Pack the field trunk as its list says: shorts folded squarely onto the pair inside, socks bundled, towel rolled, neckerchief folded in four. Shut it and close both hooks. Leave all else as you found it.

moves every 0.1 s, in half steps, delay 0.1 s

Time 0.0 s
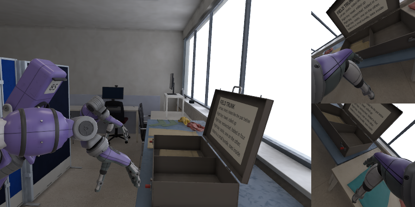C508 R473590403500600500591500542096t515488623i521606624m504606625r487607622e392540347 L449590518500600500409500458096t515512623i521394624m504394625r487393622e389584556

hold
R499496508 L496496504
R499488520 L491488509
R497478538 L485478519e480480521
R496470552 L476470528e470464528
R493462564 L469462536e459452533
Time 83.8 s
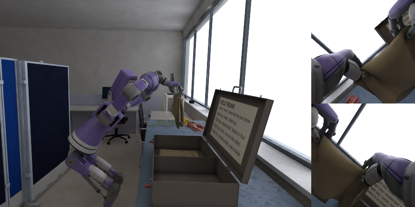C508 R545538634538593501591463519003t518541622i525559625m505560625r488555622e463529573 L544538680537593501408537516001t518457623i517439626m504443625r488447622e477548739

B501467500
B501466500
B500464500
B500462500
B500462500
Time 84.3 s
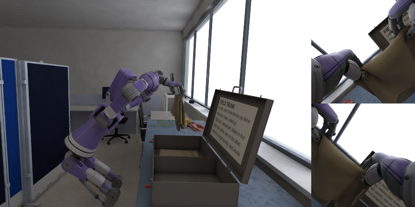C508 R546538616538593501591463519003t518541622i525559625m505560625r488555622e463529555 L545538662537593501408537516001t518457623i517439626m504443625r488447622e478548721

B501460499
B501460499
B501460500
B500460500
B500461500
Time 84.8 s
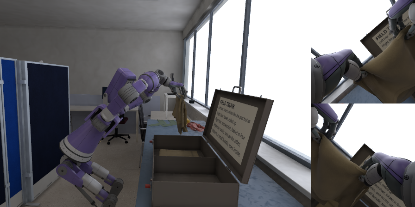C508 R546538595538593501591463519003t518541622i525559625m505560625r488555622e464529534 L545538641537593501408537516001t518457623i517439626m504443625r488447622e478548700

B501462500
B501463500
L502500500 B500465500
B500467500
B501469500
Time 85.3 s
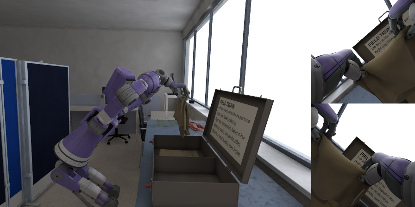C508 R547538575538593501591463519003t518541622i525559625m505560625r488555622e464529514 L546538621537593501408537516001t518457623i517439626m504443625r488447622e479548680

B501472500
B500474500
B500477500
B500480499
B500484499
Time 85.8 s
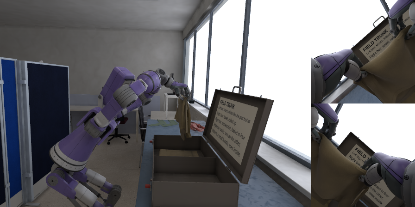C508 R547538561538593501591463519003t518541622i525559625m505560625r488555622e465529500 L546538607537593501408537516001t518457623i517439626m504443625r488447622e479548666

B500487500
B500491500
B500494500
hold
hold
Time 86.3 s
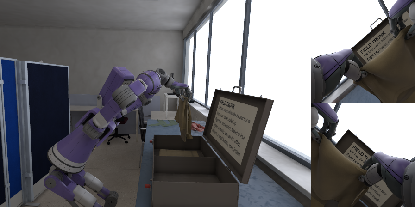C508 R547538555538593501591463519003t518541622i525559625m505560625r488555622e464529493 L546538601537593501408537516001t518457623i517439626m504443625r488447622e479548659

hold
hold
hold
hold
hold
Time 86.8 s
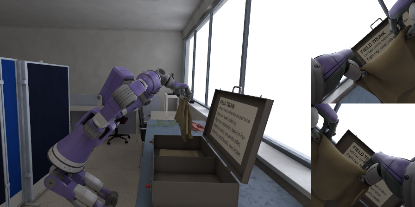C508 R547538556538593501591463519003t518541622i525559625m505560625r488555622e465529493 L546538602537593501408537516001t518457623i517439626m504443625r488447622e479548659

hold
hold
hold
hold
hold
hold
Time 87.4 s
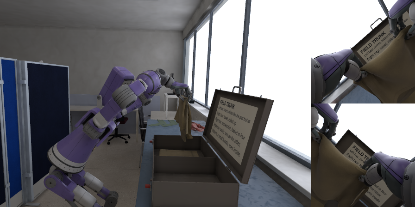C508 R547538556538593501591463519003t518541622i525559625m505560625r488555622e465529493 L546538602537593501408537516001t518457623i517439626m504443625r488447622e479548659

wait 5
R504504500500500498500 L504504500500500498500
R510508501500500494500 L510508501500500494500
R516514499501500492500 L518514499501500490500
R520516499501500488500 L522516500501500488500
R524520500499500486500 L524520500499500486500
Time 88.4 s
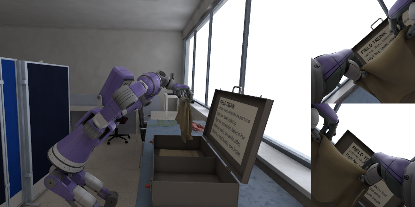C508 R550540556542591501589459519003t518541622i525559625m505560625r488555622e465530492 L549540602542591501410541516001t518457623i517439626m504443625r488447622e480550660

R526524500499500486500 L528522500499500484500
R528524500501500484500t502530484i494479491 L530524500499500484500
R528524500501500484500 L530524500501500484500
R526524500501500484500 L528524500501500484500
R526524500499500484500 L530524500499500484500
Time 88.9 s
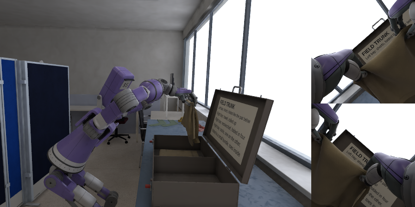C508 R557546556554584501583447518002t515542622i516560625m505559625r488555622e467533490 L557546601554584501417553517001t518457623i517439626m504443625r488447622e481556663

R528524500499500484500 L530524500499500484500
R528526500501500484500 L528526500501500484500
R526526498501500484500 L528526500501498484500
R526526500501500486500 L528528500499498484500e501522508
R526528500501500490500e510514501 L528528500499500488500e502520504
